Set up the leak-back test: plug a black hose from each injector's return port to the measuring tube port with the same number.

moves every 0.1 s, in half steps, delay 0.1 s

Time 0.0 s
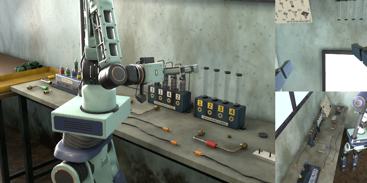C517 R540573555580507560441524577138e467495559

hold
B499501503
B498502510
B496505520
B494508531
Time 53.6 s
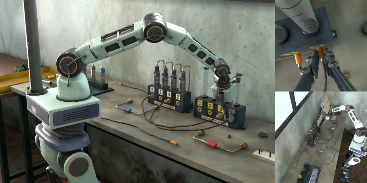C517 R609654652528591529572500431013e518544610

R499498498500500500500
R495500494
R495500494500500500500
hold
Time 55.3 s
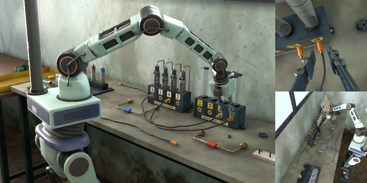C517 R604645647529592528569500428033e512534607

R449472468500534500500
R448482469500538500500
R447490471501536502500
R445496472499536503500
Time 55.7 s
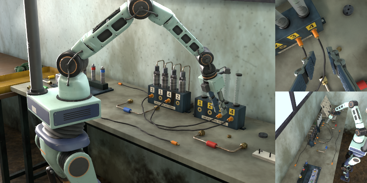C517 R592641640536591520548500412033e502520610

R445498472498538501500
R444500475498536501500
R441500474499536503500
R441502474499538503500
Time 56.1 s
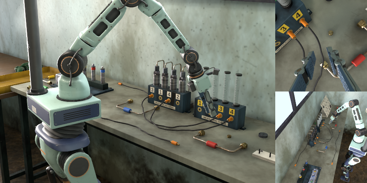C517 R580640634539592509522500402033e493511619

R442502476500538500500
R441504477500538500500
R442504476499536503500
R442504476499536503500
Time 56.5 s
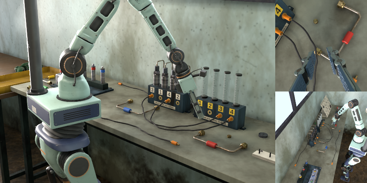C517 R567641629540592498494501400033e485507630

R441504477498536501500
R441506479498536501500
R442510476499538503500
R442514476499538503500
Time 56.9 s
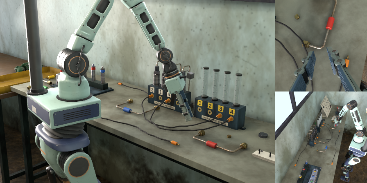C517 R554642624538592487466500406032e478505641

R444518475498536501500
R447524476498536501500
R454530477498536501500
R460538476500534500500
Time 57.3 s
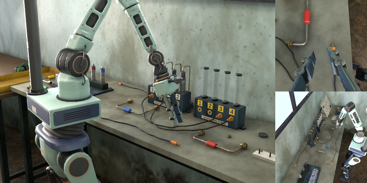C517 R543647619532592477442500419033e476508652

R469540480500526500500
R481534485499514503500
R489524492499506503500
R496510497
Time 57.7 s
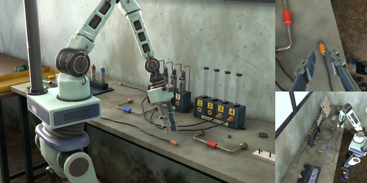C517 R538654615529592473432499427033e480512656

hold
hold
R505510497500500500492
R508522494
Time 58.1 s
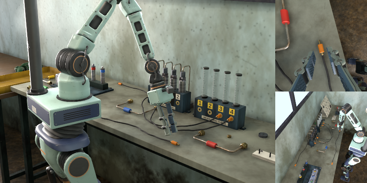C517 R538655615528592473432499427032e482513656

R510536493501500497500
R510544493
R506536495
R504522498
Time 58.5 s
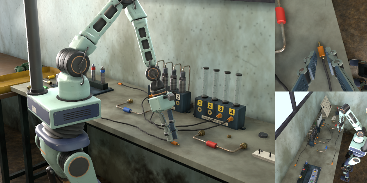C517 R540663614529592473432500427025e490518654

R502510499
hold
R500500500
R498498501500500500476
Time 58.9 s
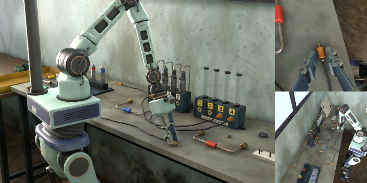C517 R540664613530592473432500427025e491519654

hold
R500500500
hold
hold
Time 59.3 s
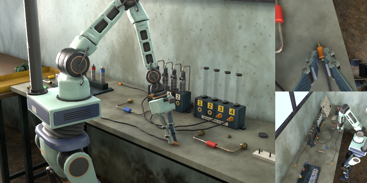C517 R540664613530592473432500427014e491519654

hold
hold
hold
R501488502
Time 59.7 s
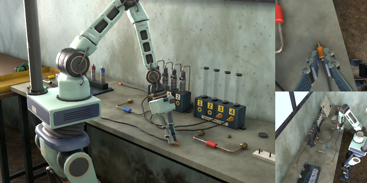C517 R540664613530592473432500427013e491519654

R502472504
R504452507500492500500
R506440512500480500500
R512436519500470500500
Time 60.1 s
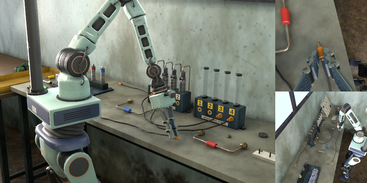C517 R541655615532592475437501422013e483512652

R517442523500466500500
R519450528500464500500
R521456532500462500500
R526460536500462500500
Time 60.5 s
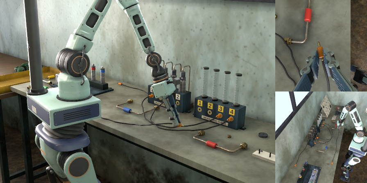C517 R545643621537592484460500408013e475504643

R529466542500462500500
R530474545500464500500
R531482547500464500500
R532492549500462500500
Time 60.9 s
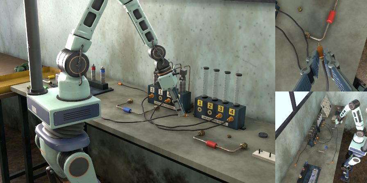C517 R551638631539592495487500401013e473501635

R535500549502462499500
R535508549502462499500
R534514548502462499500
R533520546502462499500
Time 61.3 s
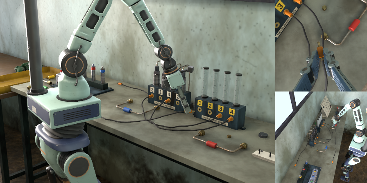C517 R559639641539592506516500401013e480503628

R534526543502464499500
R533532541500464500500
R532534540500462500500
R534534539502462499500
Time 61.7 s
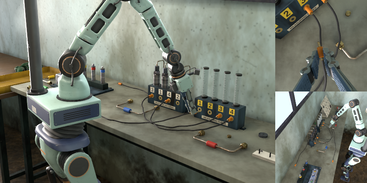C517 R566646651536592517543500410013e492510621

R536532538502462499500
R537532540502462499500
R539530540502464499500
R543522543500472500500
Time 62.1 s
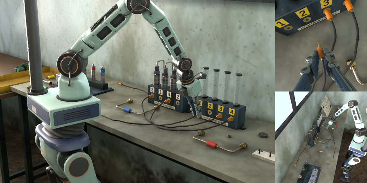C517 R574653659529592527566501425013e504522612

R544514545500482500500
R535506540
R524502528
R512498514
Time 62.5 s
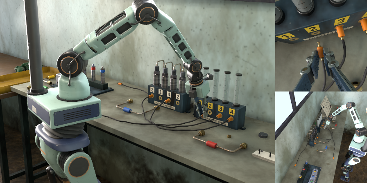C517 R582655667527592529572501431013e509528615

hold
hold
hold
R507498505
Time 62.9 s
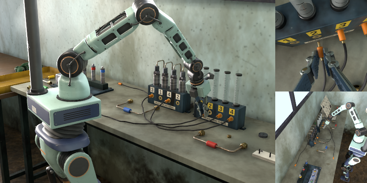C517 R582655668527592529572501431013e509529615

R513496511497498499500
R512498514
R511500512
R515498515
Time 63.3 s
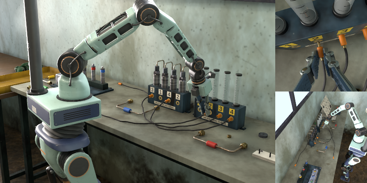C517 R585654671527592528573500431013e510530618

R520496521502500499500
R523494526504500495500
R525492530507500492500
R527490533508500489500
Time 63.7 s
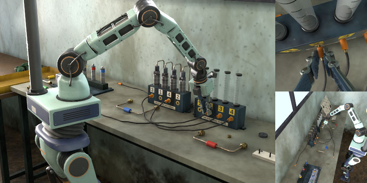C517 R587654672526592528572500431013e511532619

R530490536510498488500
R527490533
R527488535
hold
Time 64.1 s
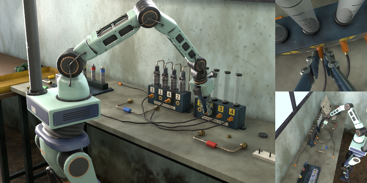C517 R587654673527592529573500431013e512532620

R527490533
R517492520505500493500
R505498506501500497500
R500500500500500500500
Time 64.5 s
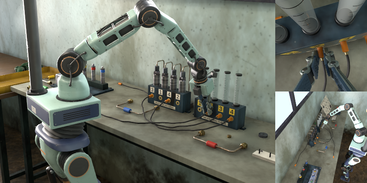C517 R587654673527592528573499431013e511531620

R495500496
R495500496
R495500496
hold
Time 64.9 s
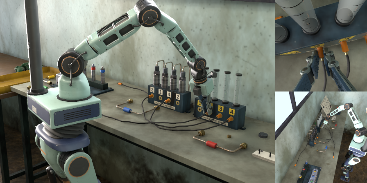C517 R587654673528592528573499431013e511531619

hold
R495500494499500503519
hold
hold
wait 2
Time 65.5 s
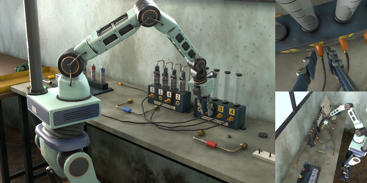C517 R586654672527592528572500431032e511531619

hold
R499494498
R495482496
R485468490
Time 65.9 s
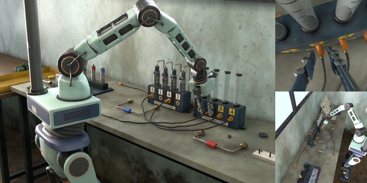C517 R586653672527592528573500431032e510530618

R473456483
R451454485500492500500
R425458494500482500500
R407470504500472500500
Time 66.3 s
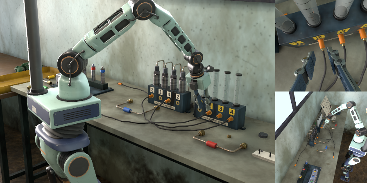C517 R578644669526592529575500434032e502520614

R401482513500466500500
R402492520498462501500
R402498524499462503500
R400500525499462503500
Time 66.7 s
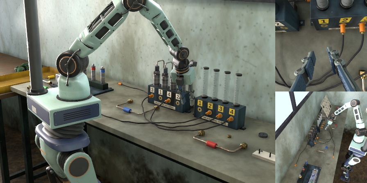C517 R557640672519592534589499455032e495514608

R400500525501462502500
R401500527501462502500
R403502526501464502500
R404504528499464503500e496498488
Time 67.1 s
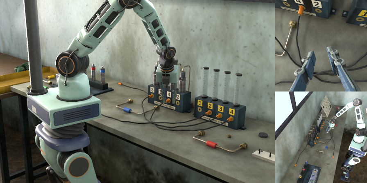C517 R535640678508592538598499481032e491511605

R404504528499462503500
R401502527501462502500
R403502526500464500500
R401502527500462500500
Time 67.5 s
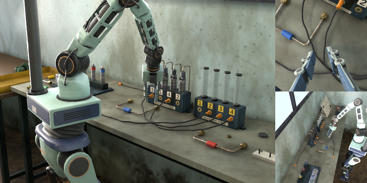C517 R514641684497592539600499509032e490510605

R404504528501462502500
R404504528499464503500
R404504528499464503500
R404504528500462500500
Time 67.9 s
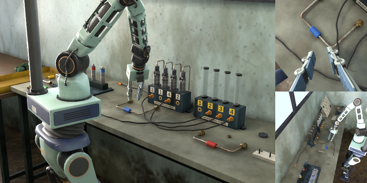C517 R493641690487592536593500536032e490509610

R403506526501462502500
R404510528501464502500
R404512528501464502500
R404516528500464500500
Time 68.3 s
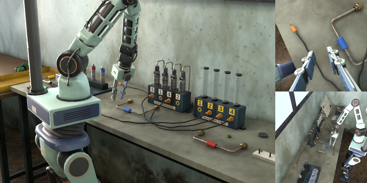C517 R472643696477592531580500561032e492510621

R406522527500464500500
R412530526501466502500
R420538524501472502500
R438538519500482500500
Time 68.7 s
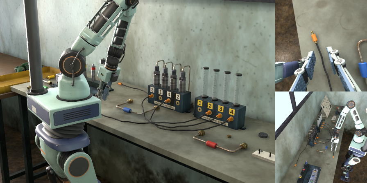C517 R452649702469592524561500579032e492514639

R462530513500492500500
R481518508
hold
hold
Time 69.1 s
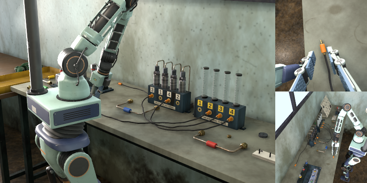C517 R444654704468592522556500583032e490515648

R502500499
R502500499500498500500
R500500500
R500500500
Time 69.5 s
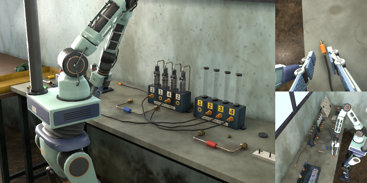C517 R444654704468592522556500583032e491516648

R499506503500500500492
R499516507
R497530511
R494542510501500502500
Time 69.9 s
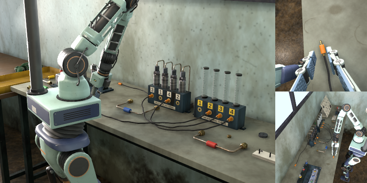C517 R444657705468592522556500583024e491518652

R493542508
R496530505
R498514501
R500504500
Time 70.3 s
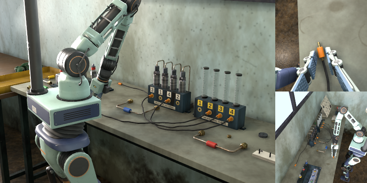C517 R443665707467592522556500583024e491522659

R500500500
hold
R500500500500500500476
hold
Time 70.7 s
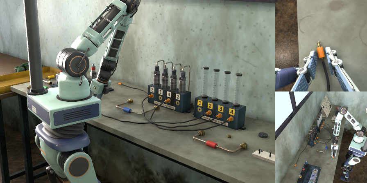C517 R443665706467592522556500583024e490522659

hold
hold
hold
hold
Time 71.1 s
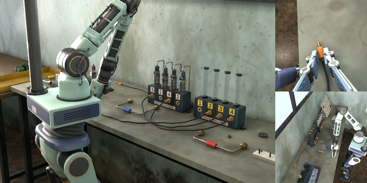C517 R443665706467592522556500583014e491522659

hold
hold
hold
hold
R504488500
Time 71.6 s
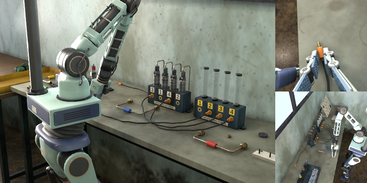C517 R443665706467592522556500583013e491522659

R514474502
R535460502500508500500
R558454503500520500500
R569460502500530500500
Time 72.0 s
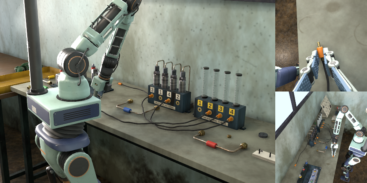C517 R448658707469592523559500580013e493518648

R570470500500536500500
R571478497502538499500
R572480496502538499500
R572484491500538500500
